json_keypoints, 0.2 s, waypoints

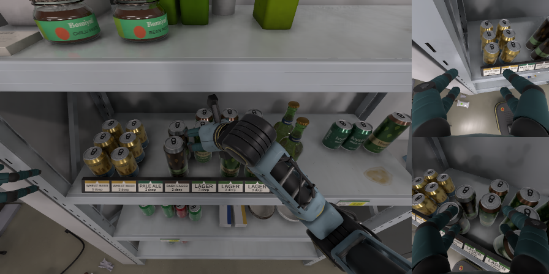R 497 5 206, 71 34 -61, 43 -90 -1, 75, tips 18 -46 131, 19 45 131, -19 45 131, -19 -46 131. L 351 428 207, 70 -10 -71, -14 -99 0, 76, tips 18 46 131, 19 -46 131, -19 -46 131, -19 46 131. Base. Head 0 45. Camera 134 1 556, 71 0 -71, 0 -100 0
{"right": {"points": [411.5, -35.7, 279.4, 476.6, 48.3, 206.1, 517.4, -37.4, 205.6], "thumb": [18.3, -45.6, 131.4], "index": [18.6, 45.5, 131.2], "middle": [-18.6, 45.3, 131.0], "ring": [-18.6, -45.6, 131.1]}, "left": {"points": [267.3, 440.5, 292.2, 344.3, 380.9, 207.3, 358.0, 475.5, 207.2], "thumb": [18.1, 46.0, 131.5], "index": [18.6, -45.8, 131.0], "middle": [-18.6, -46.0, 131.2], "ring": [-18.6, 45.5, 131.1]}, "base": [0.0, 0.0, 0.000], "head": [-0.001, 0.786]}

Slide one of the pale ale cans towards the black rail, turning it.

{"right": {"points": [395.3, -108.9, 283.7, 447.0, -19.6, 206.0, 498.1, -100.0, 206.1], "thumb": [18.3, -45.8, 131.4], "index": [18.6, 44.9, 131.1], "middle": [-18.6, 45.5, 130.9], "ring": [-18.6, -45.8, 131.1]}, "left": {"points": [267.1, 441.2, 291.9, 344.1, 381.8, 206.9, 357.7, 476.5, 206.9], "thumb": [18.1, 46.2, 131.5], "index": [18.6, -46.1, 131.0], "middle": [-18.6, -46.4, 131.1], "ring": [-18.6, 45.6, 131.0]}, "head": [0.001, 0.786]}
